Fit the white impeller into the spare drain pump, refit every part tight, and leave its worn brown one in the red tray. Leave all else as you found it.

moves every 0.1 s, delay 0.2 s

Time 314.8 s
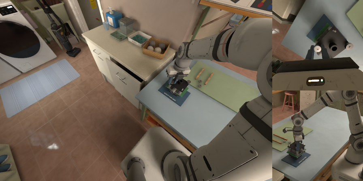C558 R560625345500600501600500495023e555516267

R499499499500561500500
R499499499500561500500
R499500499500562500500
R499500500500562500500
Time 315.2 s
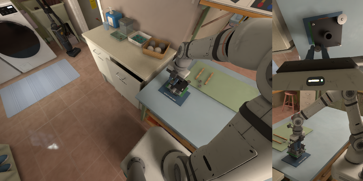C558 R560625345500600500559500419023e555516267

R498499500499561500500
R498499500499561500500
R498500500500561500500
R498500500500561500500
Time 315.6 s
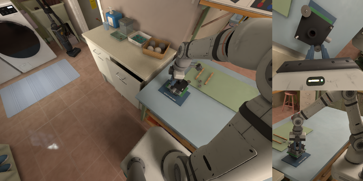C558 R560625345500600500474500403023e555516268

R498500500500561500500
R499500500500557500510
R499500500500537500507
R499500500500511500500
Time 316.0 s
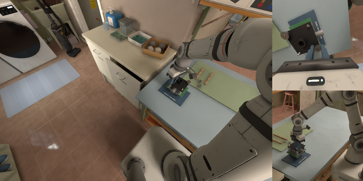C558 R560625345500600500409500458023e555516268

R499500500500479500500
R500499500500453500500
R500499500500441500500
R500500500500439500500
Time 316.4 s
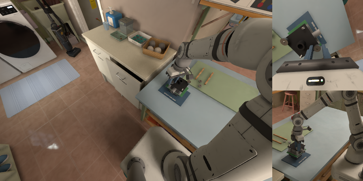C558 R560625345500600500409500458030e555516268

R500500500500439501500
R500500500500439501500
R500500500500439500500
R500500500500439500500
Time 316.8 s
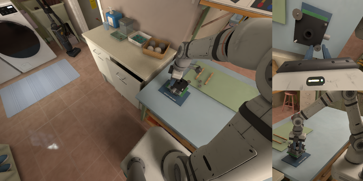C558 R560625345500600500475500403030e555516268

R500500500500439500500
R501500500500439500500
R500500500500439500500
R500500500500439501500
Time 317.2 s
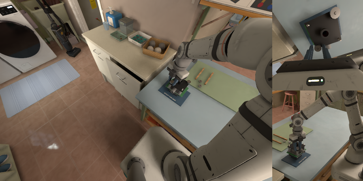C558 R560625345500600500550500413030e555516268

R500500500500439501500
R500499500500439500500
R500499500500439500500
R500500500500439500500
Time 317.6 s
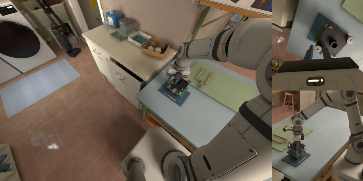C558 R560625345500600500600500495030e555516268

R500500500500439500500
R500500499500439500500
R500500499501439501500
R500500500501439501500
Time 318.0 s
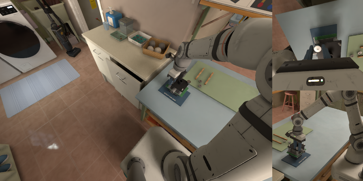C558 R560625345500600500567500574030e555516268

R500499500500439500500
R500499500500439500500
R500500500500439500500
R500500500501439500500
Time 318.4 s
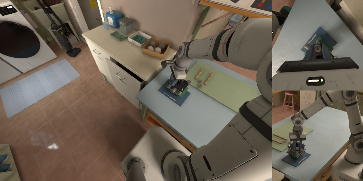C558 R560625345500600500485500599030e555516267

R500500500501439500500
R500500500500443500490
R500500500500463500500
R500500500500485500500
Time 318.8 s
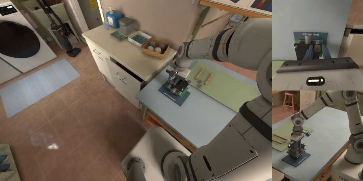C558 R560625345500600500420500560030e555516267

hold
hold
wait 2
R499500500500524500500
R499500500500549500500
